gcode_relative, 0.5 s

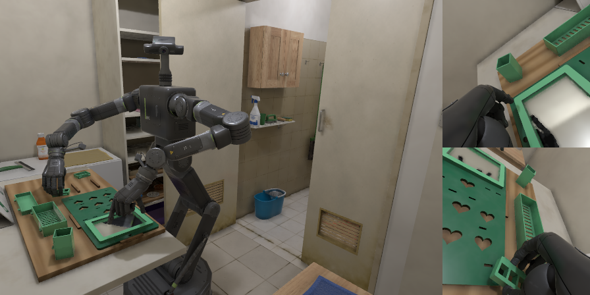R 500 -26 917, 0 0 -100, 42 91 0, 32, tips 16 23 124, 21 69 125, 4 72 125, -12 67 121, -28 67 109. L 394 395 941, 0 -7 -100, -100 1 0, 72, tips 15 12 123, 15 -106 124, 6 -44 74, -10 -40 66, -22 -39 60. Base. Camera 745 1244 1426, -65 -71 -26, -74 67 3

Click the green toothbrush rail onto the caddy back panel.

T1 G91 G1 X-37.7 Y81.3 Z-0.9 A0.1 B-0.2 C-20.6 S17.1
T2 G91 G1 X0.0 Y0.0 Z0.0 A0.0 B0.0 C0.0 S72.0
